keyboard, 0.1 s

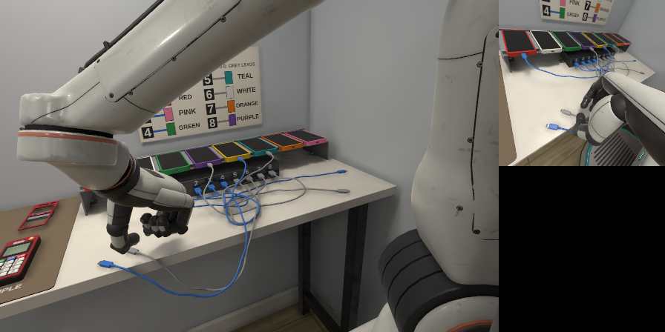R -222 303 439, -30 95 10, 48 6 88, 3, tips 25 49 155, 25 85 156, 9 61 105, -14 57 94, -30 56 85. Base. Camera 343, -2 36 93, 100 7 0

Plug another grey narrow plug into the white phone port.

> f2
